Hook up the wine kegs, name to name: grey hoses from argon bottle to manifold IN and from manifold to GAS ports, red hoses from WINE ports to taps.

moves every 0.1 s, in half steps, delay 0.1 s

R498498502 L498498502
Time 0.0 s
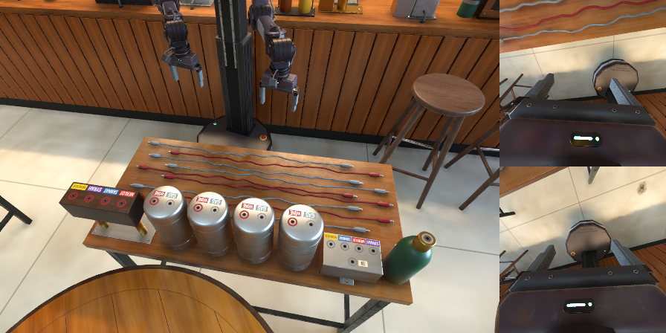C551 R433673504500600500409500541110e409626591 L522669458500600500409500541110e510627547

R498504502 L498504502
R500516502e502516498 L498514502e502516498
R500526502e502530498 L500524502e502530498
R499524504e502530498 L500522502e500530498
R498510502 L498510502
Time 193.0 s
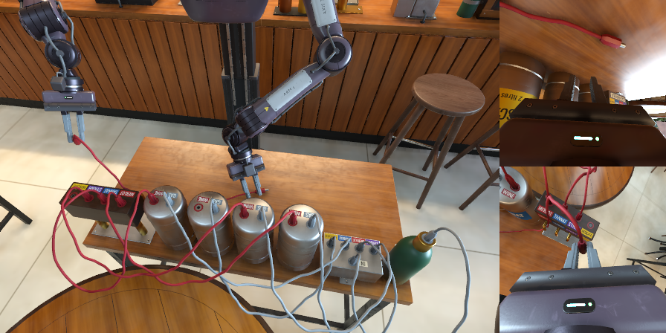C551 R379634385491584447409471470015e351558487 L498698378523582448592500540028e555606433

R519496495500502500500 L518498487500502500500 B494486504
R517498495 L518498487 B495487505
R519498495500502500500 L518500487500502502500 B495488505
R519498495 L516500487 B495489504
R517498495 L514498487500502500500 B496490503
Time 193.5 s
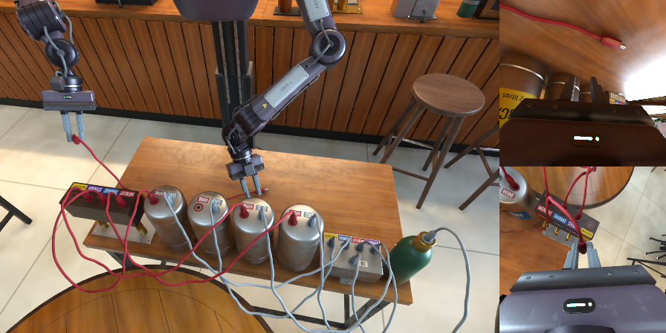C551 R379633385491584447409472470015e346559484 L498698379523582448592500540028e552604437

R514498498500502500500 L515498491 B496490503
R512498498 L513498492 B496491503
R512498498 L511498494 B497493503
R510496498 L510498496498502500500 B498494502
R510496498 L510500496 B498495502
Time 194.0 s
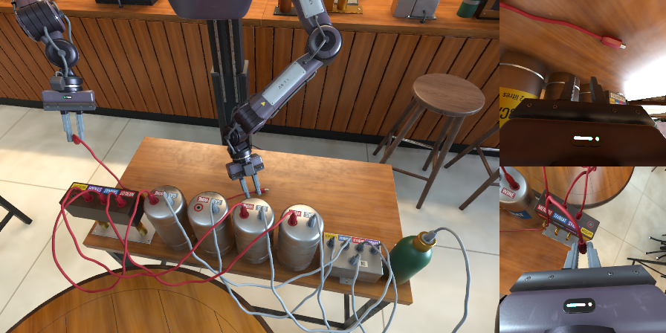C551 R379634386492584447409472470015e342559482 L498698379523582448592500540028e550602440

R508498499 L508500497 B498496502
R506498501 L506498497 B499497501
hold
hold
hold
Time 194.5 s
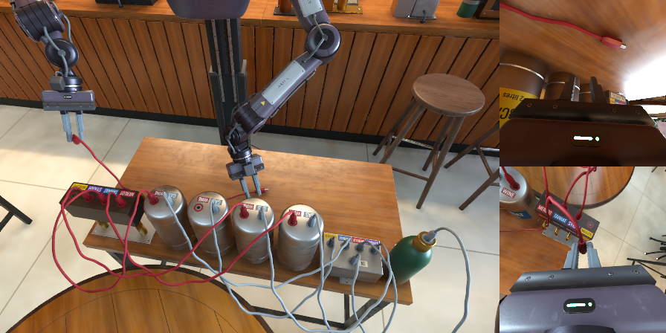C551 R379634385492584447409472470015e341559482 L498698379523582447592500540028e549602441

hold
L505498505500494500500
L506498509500486500500
L506498513500478500500
L507500517500470500500
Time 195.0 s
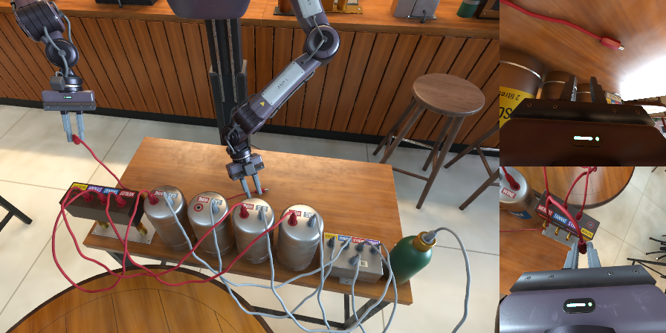C551 R379634385492584447409472469015e341559482 L498698379527582449589500546028e548603442

L509500517500466500500
L511498518500464500500
L512498520500464500500
L510500521500464500500
L509498519498464500500
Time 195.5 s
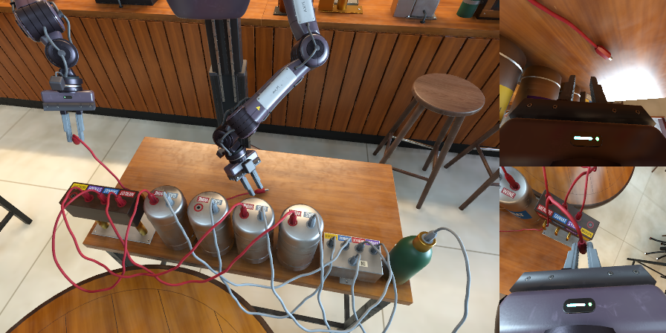C551 R379634385492584447409472469015e341559482 L500698384542582461569500573028e542611447

L509498519498466500500
L510498521500466500500
L510500521500464500500
L508500521500464500500
L508498521500466500500
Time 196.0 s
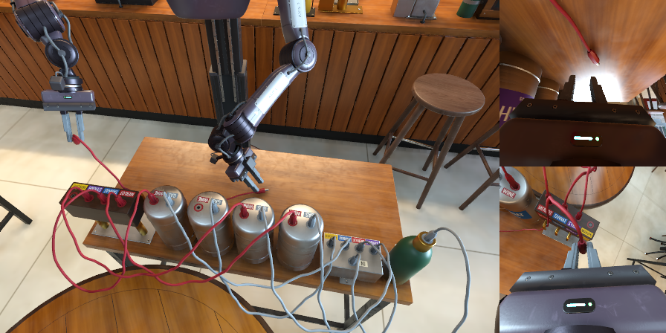C551 R379634385492584447409472469015e341559482 L502698389552582477540500591028e535617453

L508498521500468498500
L507498517500472498500
L506500513500480500500
L503498508500486500500
hold
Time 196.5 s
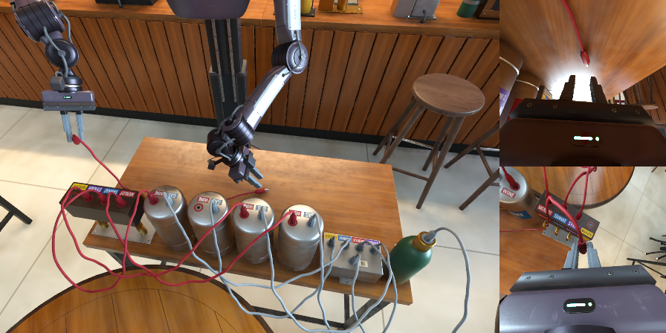C551 R379634385492584447409472469015e341559482 L504698393557582492515500599028e529620456

L502498502
hold
hold
L503522504500494502497
L505546503500486502500
L505560503500484500500
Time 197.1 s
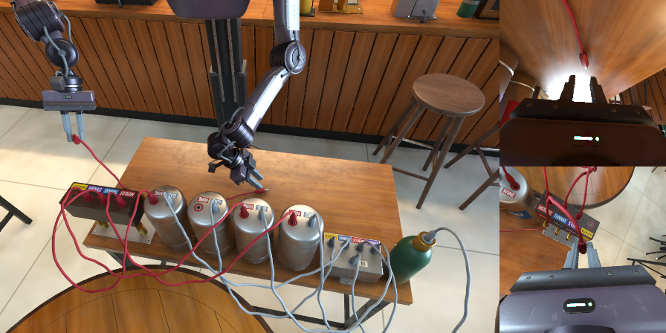C551 R379633385492584447409472469015e341559482 L504702394557582494511499599028e528620456

L504560501498486500500
L504542501
L505520503
L503506504
hold
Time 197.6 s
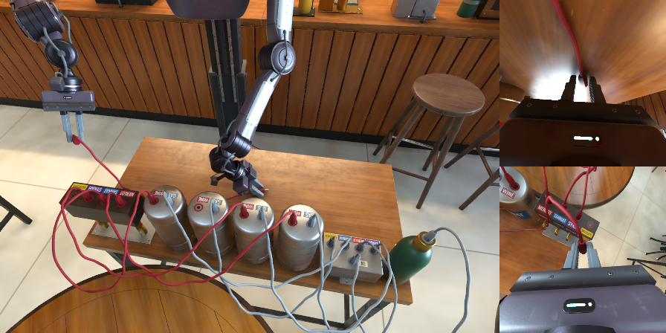C551 R379634385492584447409472469015e341559482 L504713393558582498503500600025e519617451

hold
L502500502500500500475
hold
hold
hold
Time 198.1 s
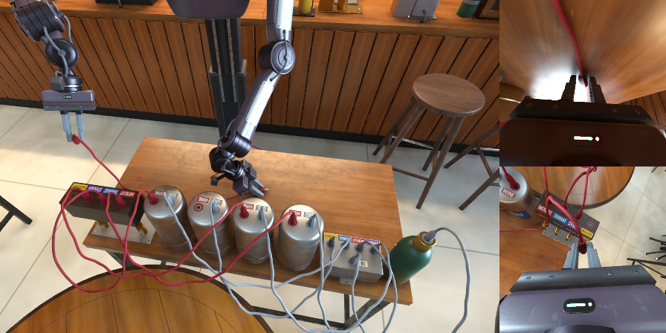C551 R379634385492584447409472469015e341559482 L504713393558582498503500600018e519616451

hold
hold
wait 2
R503510504
R503524506
R503544508
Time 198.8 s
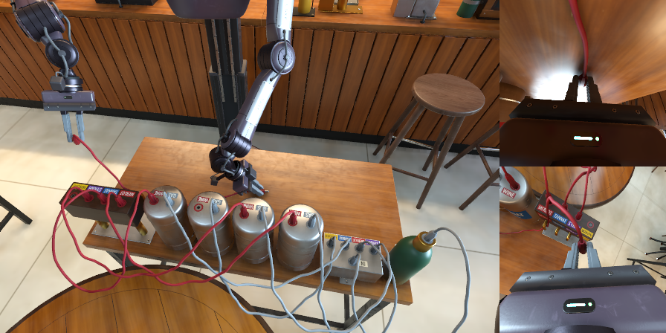C551 R379634386492584447409472469015e341559481 L504713393558582498503500600015e519616451

R504558512
R505566519
R509562527
R511554541
R513546551
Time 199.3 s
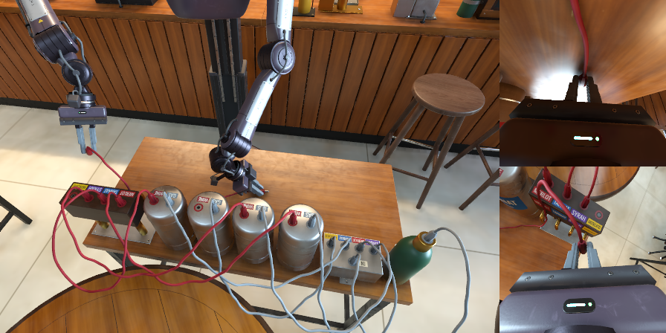C551 R380650389492584447409472470015e341564482 L504713393558582498503500600015e519616451

R514540558
R514534560
R514530558
R513528553
R511520539e497498509
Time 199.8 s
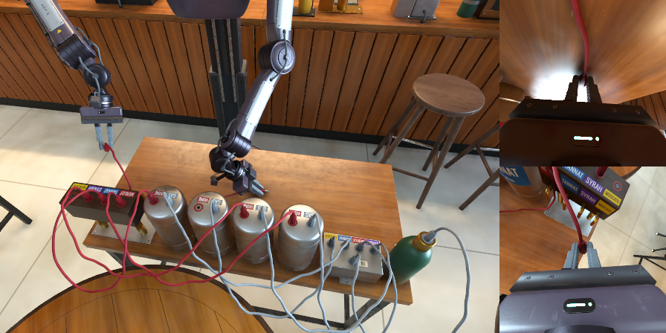C551 R383661404492584447409472470015e339566489 L504713393558582498503500600015e519616451

R508512523
R504502510
hold
hold
R502498502
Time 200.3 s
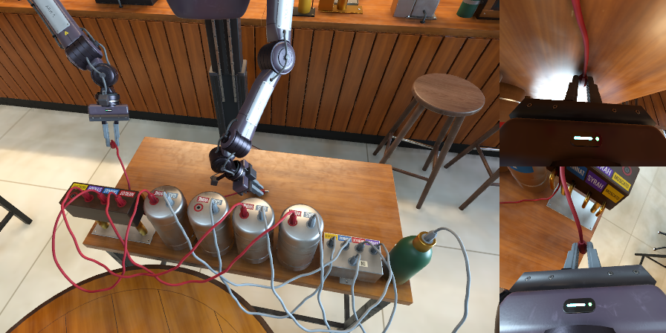C551 R384665410492584447409472469015e339566491 L504713393558582498503500600015e519617451

hold
hold
hold
R504500501
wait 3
R504500513 L514492512
R504502526 L528480522
R507504543 L548466532
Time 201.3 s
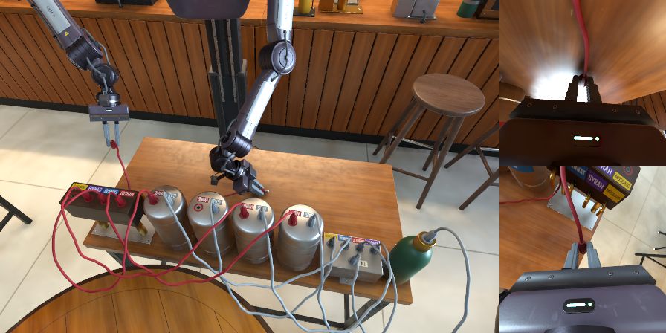C551 R384665411492584447409472469015e339566492 L505712394558582498503500600015e521617452

R511506553 L563456536500502500500
R509502543 L575460524500508500500
R504500526 L578470503502512500500
R502502512 L578478491502514498500
R502502510 L575480489500516500500
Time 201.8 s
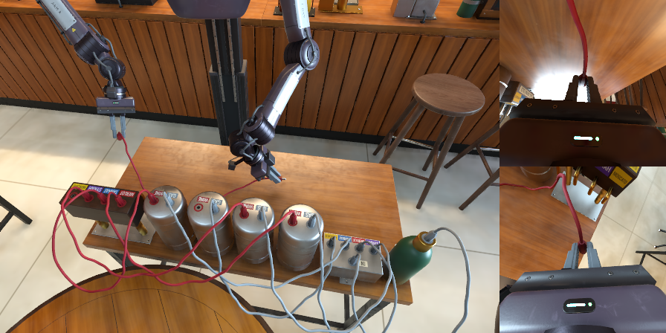C551 R386666421492584447409472470015e338565498 L522703400557582495509500600015e541622463

R502502512 L576478491500518500500
R505498515 L578476493500516500500
R505498515 L572478494500514500500
R502500514 L564480493500512500500
R501500508 L546488496500510500500
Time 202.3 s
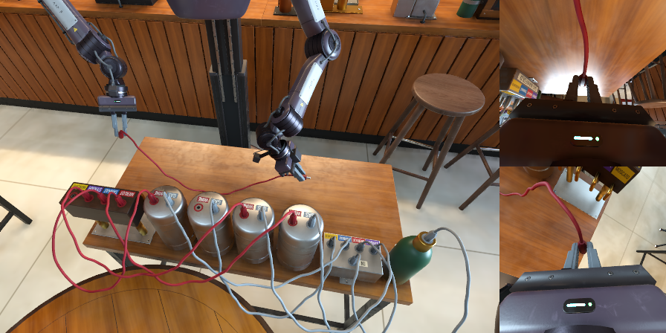C551 R386667424492584447409472469015e338565500 L542697397556582486523500597015e558617467

R501500504 L528492497500506500500
L512496500
hold
R501498504 L500498502
hold
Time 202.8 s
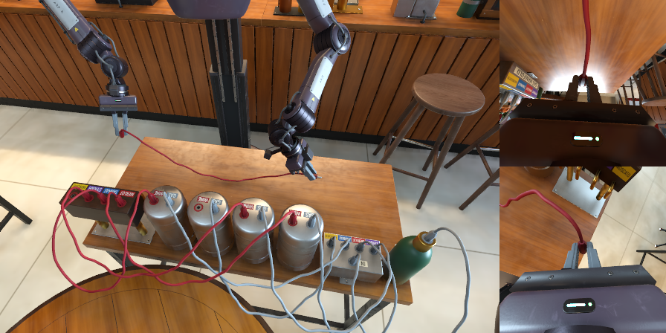C551 R386667424492584447409472469015e337565500 L549696396555582484528500596015e563614468

hold
hold
hold
hold
hold
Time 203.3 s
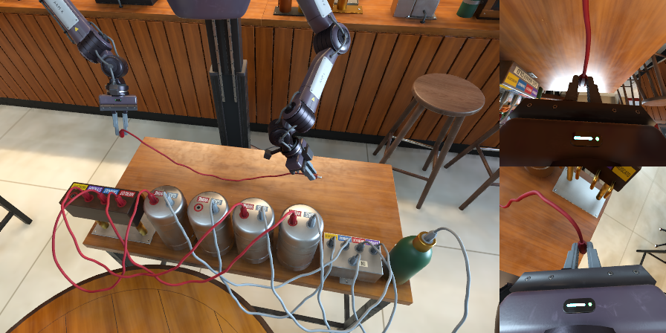C551 R386667425492584447409472469015e337565500 L549695396555582484528500596015e563614468

R500498502
hold
hold
hold
hold
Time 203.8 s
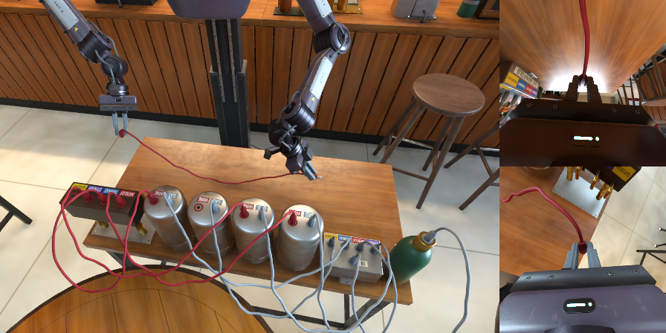C551 R386667425492584447409472469015e337565501 L549695396555582484528500596015e563614468

hold
hold
R494482503 L508482501
R487462504 L514460498
R480436501500502498500 L519432493495500505500
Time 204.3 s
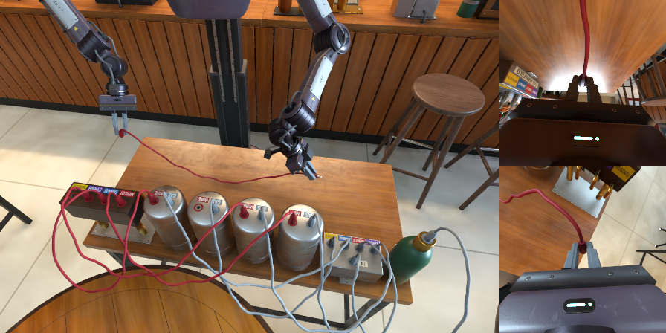C551 R385664425492584447409472469015e337563504 L550693395555582484528500596015e564614470

R473420498499502496500 L522412488488498510500
R473424494497502494500 L522408484480494515500
R476438490496504490500 L515418481475492518500
R483454485496504490500 L507432479471492521500
R487466484496504490500 L500444478472494525500
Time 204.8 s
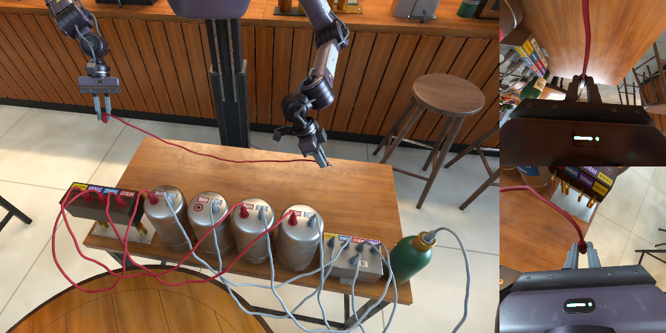C551 R379646423495584445407477472015e337556516 L554671391545585472523520595015e568615480

R489472482496506490500 L498452478474494527500e538476520
R491476481496506490500 L499456480474494527500e534474521
R493480481494506491500 L494456479476494528500e528480522
R492482479494506491500 L490454477477494530500e517486519
R494484475494506491500 L489454473479494530500e509496517
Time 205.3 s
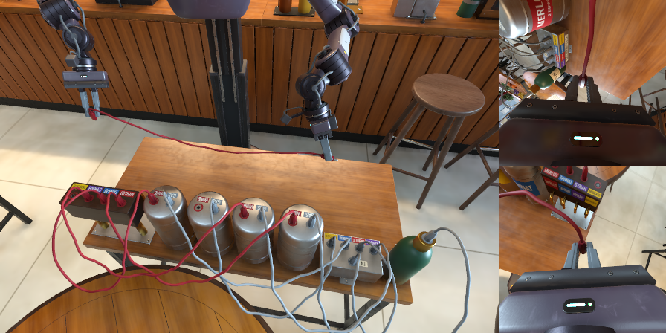C551 R376640418499582443404483477015e338556518 L554659385528585455511544589015e575611485

R495490472495506493500 L487458472479494530500
R495492468495506493500 L483458468481494532500
R494492466495506493500 L480458467481494534500
R496492464494506491500 L480458465483494533500
R496492462494506491500 L478460465485494533500
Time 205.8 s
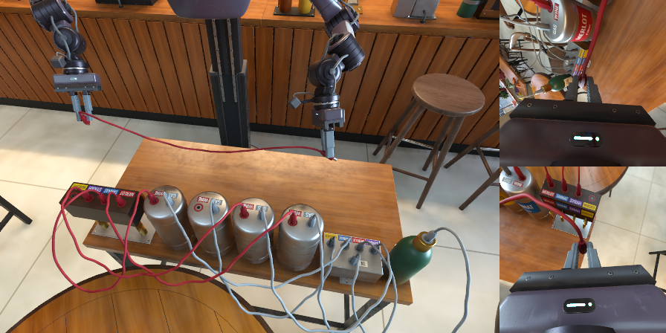C551 R374637409502579439402490483015e337556514 L549648376506580440489561579015e574611489

R494492463493506493500 L476462464488494535500
R493492461493508495500 L476466464488492537500
R493490459493508495500 L473466462490492536500
R493488457493508495500 L471468462492492536500
R492488455491508495500 L469470461496490535500
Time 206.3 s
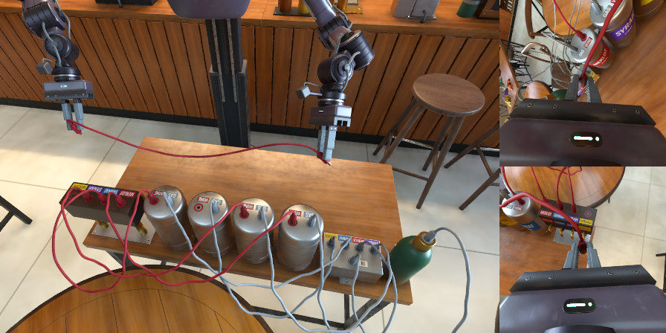C551 R373636398503576435401496490015e337558507 L542638366485570430464562570015e568616484

R492488455491508495500 L469474461498488535500
R492486453491508495500 L467476459498486535500
R490486453491508497500 L465480459500486535500
R490484453491508497500e504500461 L465482459502484534500
R490484451491508497500 L465484459504482534500
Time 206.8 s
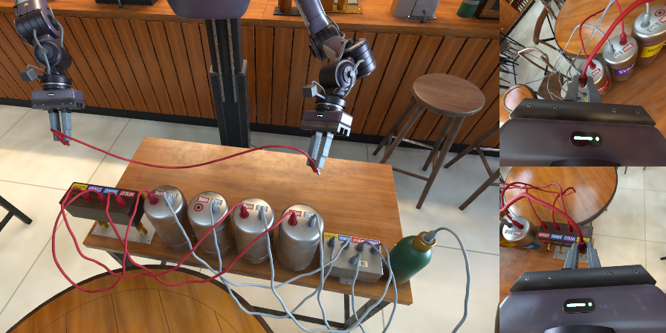C551 R370633384501570429400499498015e337560499 L533631354472561426437546563015e559619475

R490484453492508499500 L463486462505482532500
R491486457490508500500 L462488466507480531500
R491486459490508500500 L460490470509478529500
R493486461490506502500 L455490473511478527500
R495486460490506502500 L441490475511476527500
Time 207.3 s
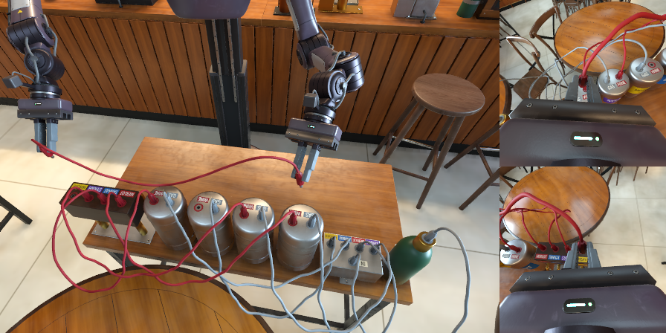C551 R367629371496564423400501506015e339561491 L523628343468557424416520551015e548621466

R495488460488508502500 L427492478510476525500
R500490464490506502500 L410492485509482517500
R501492471494504501500 L400492495506488509500
R505496483 L394498508
R511500494 L395500518
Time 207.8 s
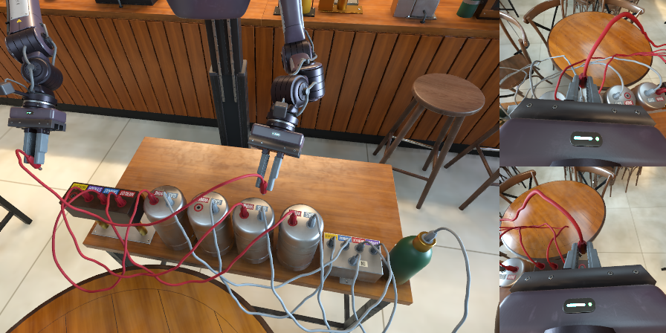C551 R366627360491558419401500511015e341563484 L500627337471558424407500535014e535622461

R512504502 L397506526
R513514506 L399514527
R513532506 L403528528
R511548506 L414542529
R512566510e510516478 L435558525
